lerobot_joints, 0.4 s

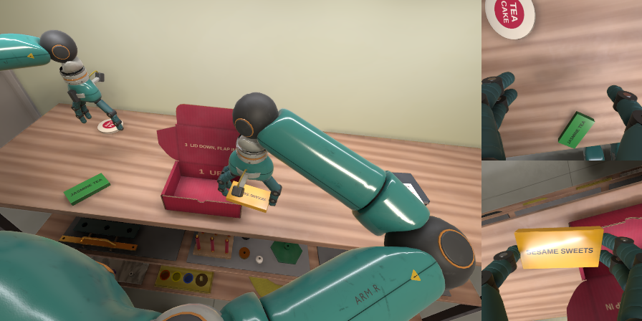R joints 98 77 -42 128 99 -103 -15, 426 -210 142, 11 0 -99, 0 100 0, 94, tips 0 -59 146, 12 53 146, -12 53 147. L joints 122 85 -85 98 -79 84 -51, 553 319 125, 10 -1 -99, -1 -100 1, 114, tips 0 66 145, 12 -65 146, -12 -65 147. Torso joints 353. Base. Camera 95 -271 578, 69 18 -70, 30 -95 6
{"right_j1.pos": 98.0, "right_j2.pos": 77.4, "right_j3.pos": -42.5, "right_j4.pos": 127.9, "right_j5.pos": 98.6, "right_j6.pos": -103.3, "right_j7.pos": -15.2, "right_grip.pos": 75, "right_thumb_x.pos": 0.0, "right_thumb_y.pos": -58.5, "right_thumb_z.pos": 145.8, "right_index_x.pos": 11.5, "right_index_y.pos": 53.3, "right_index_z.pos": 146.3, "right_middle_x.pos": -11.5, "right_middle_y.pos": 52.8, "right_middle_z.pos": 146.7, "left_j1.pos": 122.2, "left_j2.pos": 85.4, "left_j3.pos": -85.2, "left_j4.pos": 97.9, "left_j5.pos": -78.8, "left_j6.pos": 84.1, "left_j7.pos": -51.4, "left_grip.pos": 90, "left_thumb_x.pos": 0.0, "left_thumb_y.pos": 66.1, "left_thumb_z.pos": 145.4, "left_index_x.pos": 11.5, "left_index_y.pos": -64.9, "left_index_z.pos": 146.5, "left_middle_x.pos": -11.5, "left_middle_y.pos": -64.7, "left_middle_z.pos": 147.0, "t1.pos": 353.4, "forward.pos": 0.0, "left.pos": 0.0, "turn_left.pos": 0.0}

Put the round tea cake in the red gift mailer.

{"right_j1.pos": 97.9, "right_j2.pos": 77.4, "right_j3.pos": -42.5, "right_j4.pos": 127.9, "right_j5.pos": 98.5, "right_j6.pos": -103.3, "right_j7.pos": -15.2, "right_grip.pos": 63, "right_thumb_x.pos": 0.0, "right_thumb_y.pos": -48.5, "right_thumb_z.pos": 146.6, "right_index_x.pos": 11.5, "right_index_y.pos": 45.7, "right_index_z.pos": 146.8, "right_middle_x.pos": -11.5, "right_middle_y.pos": 44.8, "right_middle_z.pos": 147.0, "left_j1.pos": 118.2, "left_j2.pos": 78.2, "left_j3.pos": -85.0, "left_j4.pos": 72.2, "left_j5.pos": -79.2, "left_j6.pos": 84.0, "left_j7.pos": -70.5, "left_grip.pos": 90, "left_thumb_x.pos": 0.0, "left_thumb_y.pos": 65.5, "left_thumb_z.pos": 145.5, "left_index_x.pos": 11.5, "left_index_y.pos": -64.9, "left_index_z.pos": 146.7, "left_middle_x.pos": -11.5, "left_middle_y.pos": -65.2, "left_middle_z.pos": 146.9, "t1.pos": 353.5, "forward.pos": 0.1, "left.pos": 0.0, "turn_left.pos": 0.0}
